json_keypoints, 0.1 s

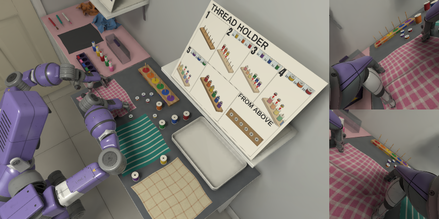R 618 45 13, 2 0 -100, 100 -7 2, 96, tips 15 -11 123, 21 103 125, 4 104 125, -13 103 121. L 629 241 15, 2 0 -100, -100 7 -2, 84, tips 15 3 126, 21 -93 128, 4 -99 126, -13 -96 121. Base. Camera 349 -653 1081, 37 43 -83, 76 -65 0
{"right": {"points": [615.7, 45.6, 133.4, 559.9, 49.6, 12.4, 675.6, 41.4, 14.4], "thumb": [15.3, -10.8, 123.4], "index": [20.9, 103.3, 125.0], "middle": [3.9, 104.3, 124.8], "ring": [-12.8, 103.3, 121.3]}, "left": {"points": [627.4, 241.3, 135.3, 577.5, 244.4, 14.4, 681.4, 237.5, 16.2], "thumb": [15.1, 3.1, 125.6], "index": [20.7, -93.1, 127.7], "middle": [4.4, -98.9, 125.8], "ring": [-12.7, -95.9, 121.4]}, "base": [0.0, 0.0, 0.000]}

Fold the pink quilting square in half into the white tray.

{"right": {"points": [616.1, 45.8, 131.9, 564.0, 49.5, 11.0, 672.2, 41.8, 12.8], "thumb": [15.3, -3.8, 124.4], "index": [20.9, 98.4, 125.0], "middle": [3.9, 98.3, 124.8], "ring": [-12.8, 99.3, 121.3]}, "left": {"points": [628.0, 241.3, 133.4, 585.1, 244.1, 12.7, 674.6, 238.1, 14.2], "thumb": [15.1, -9.9, 127.6], "index": [20.7, -91.1, 127.6], "middle": [4.4, -95.9, 125.8], "ring": [-12.7, -95.6, 121.4]}}
